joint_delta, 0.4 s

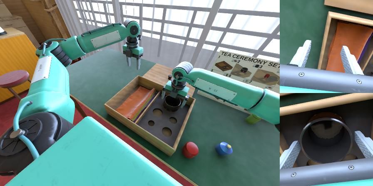R joints 88 5 -90 87 -94 89 -97, 549 99 65, 1 0 -100, -1 -100 0, 110. L joints 97 63 -84 99 95 -101 37, 576 396 189, 0 0 -100, -1 -100 0, 60. Torso joints 540. Base. Camera 123 47 532, 58 39 -72, 55 -83 0

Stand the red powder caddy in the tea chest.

R528505524511532528508500 B500500500
